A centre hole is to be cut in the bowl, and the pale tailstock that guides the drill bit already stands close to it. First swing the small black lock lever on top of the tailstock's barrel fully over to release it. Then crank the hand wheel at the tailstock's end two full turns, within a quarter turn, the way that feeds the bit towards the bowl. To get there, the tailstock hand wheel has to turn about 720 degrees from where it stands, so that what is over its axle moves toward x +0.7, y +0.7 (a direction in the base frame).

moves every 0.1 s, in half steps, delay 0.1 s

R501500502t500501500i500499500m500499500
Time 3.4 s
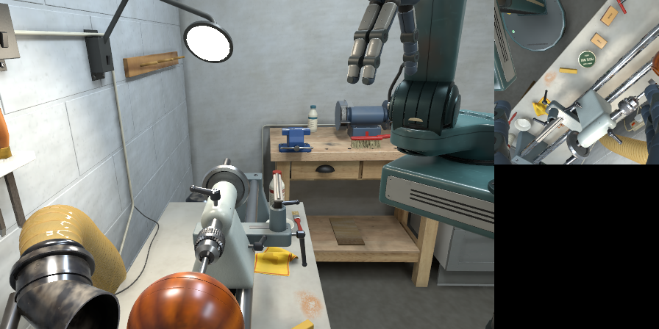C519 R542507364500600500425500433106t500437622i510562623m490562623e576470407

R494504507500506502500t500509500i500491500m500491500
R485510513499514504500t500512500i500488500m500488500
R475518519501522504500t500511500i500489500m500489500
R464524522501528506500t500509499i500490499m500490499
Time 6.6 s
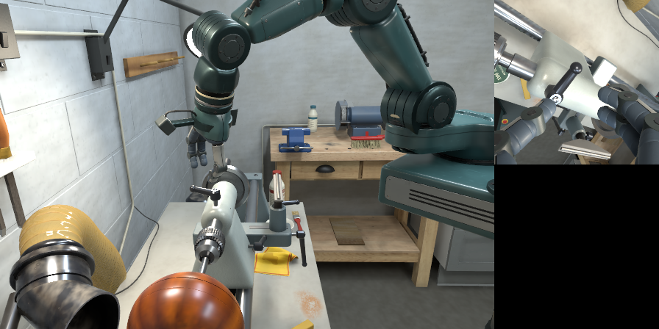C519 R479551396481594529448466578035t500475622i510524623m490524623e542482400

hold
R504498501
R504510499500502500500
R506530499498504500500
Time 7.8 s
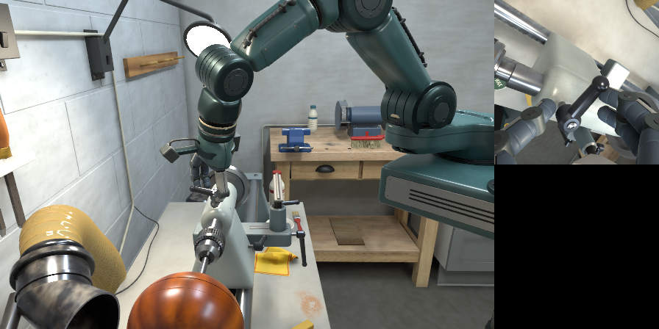C519 R479562396482594528449466579034t500475622i510524623m490524623e540485398

hold
Rt500504500i500495500m500495500
Rt500502500i500495500m500495500
Rt500499500i500499500m500495500
Rm500495500
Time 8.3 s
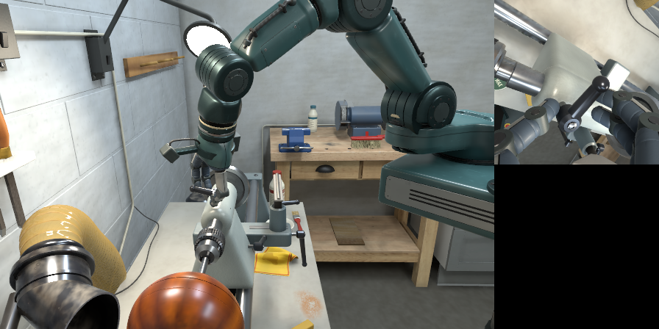C519 R479562396482594528449466579026t500478622i510520624m490517623e540485398

Rm500495500
Rm500495500
Rm500495500
Rm500495500
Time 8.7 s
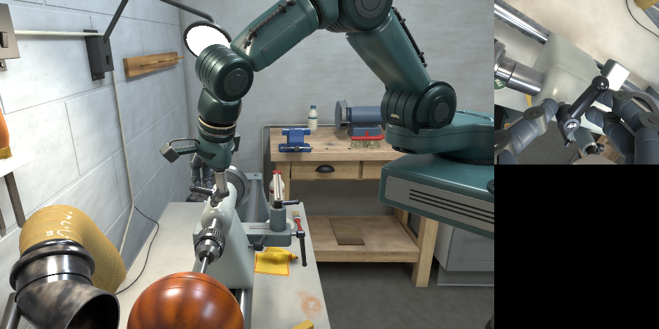C519 R479562396482594528449466579025t500477622i510520624m490512623e540485398

Rm500495500
Rm500495500
Rm500494500
Rt500501500i500498499m500499499
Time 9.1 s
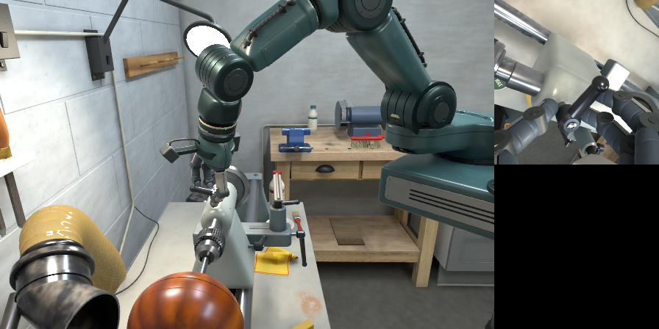C519 R479562396482594528449466579022t500477622i510520624m490507624e540485399

Rt500515495i500487496m500489494
Rt500528487i500477491m500480488
Rt500534481i500472487m500475484
Rt500531482
R506496501502494500500t500530483i500473487m500474484
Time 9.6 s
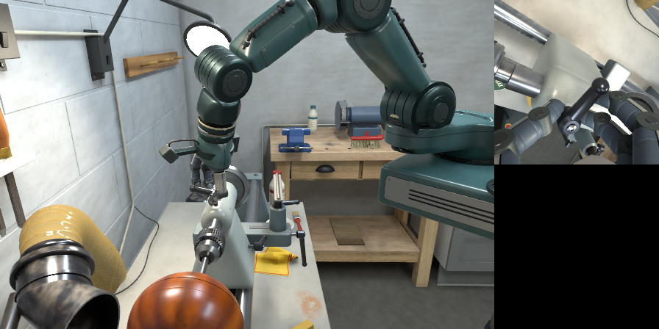C519 R479562396482594528450467580013t500483620i510516623m490505622e540485399

R507496497502486500500
R507496496500480500500
R508496494500476500500i500472486m500475484
R508494492502470500500
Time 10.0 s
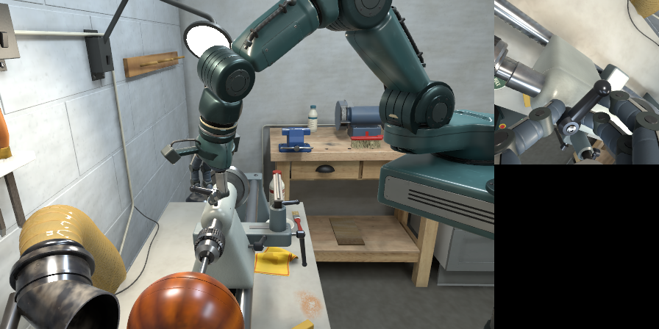C519 R479563395479594525442467575013t500483620i510518624m490504622e541484400

R509494490504466501500
R509494490504462501500
R510494492504458499500
R510494492504456499500
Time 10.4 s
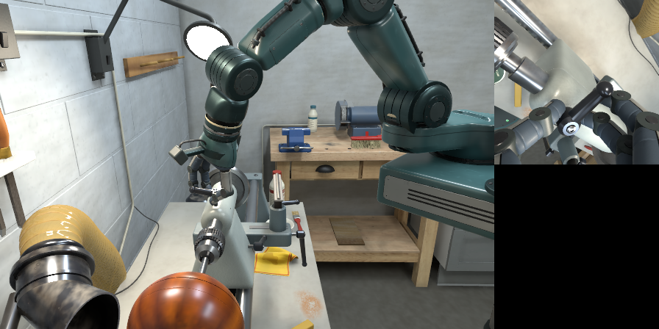C519 R479563395474594521429467562014t500483620i510519624m490504622e543482401

R510494494504456501500
R509494496504456501500t500528485i500468483m500475485
R509494498504456501500t500529483i500471485
R508494500502458500500
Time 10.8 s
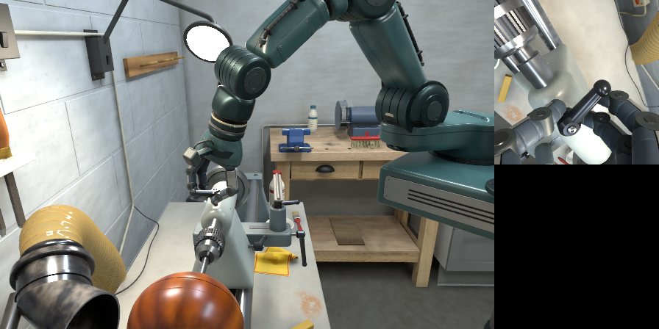C519 R479563393469594513415466540004t500489618i510511622m490503622e545480404

R511494505502460500500t500525485i500477488m500474484
R513492505502462500500
R513492505502464500500
R511494507500464500500
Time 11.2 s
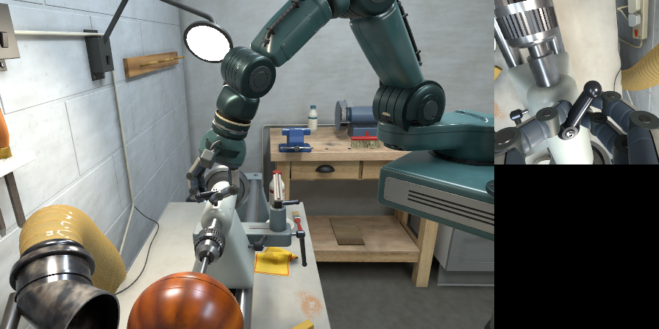C519 R479563392466594505407465515002t500490619i510510622m490502622e546479408

R511494507500464500500
R511494507500464500500
R510494509500466500500
R510494509500466500500
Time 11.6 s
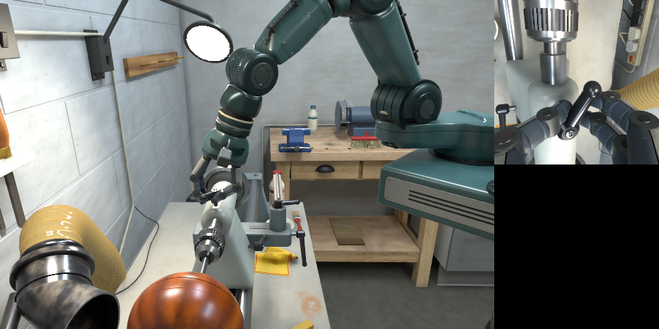C519 R480563392466594496407465491002t500490619i510510621m490502622e547478412

R510494509500464500500
R510492511500464500500
R508492510500464500500t500523485i500480490m500477485
R508492510500472500500t500512494i500489496m500488494
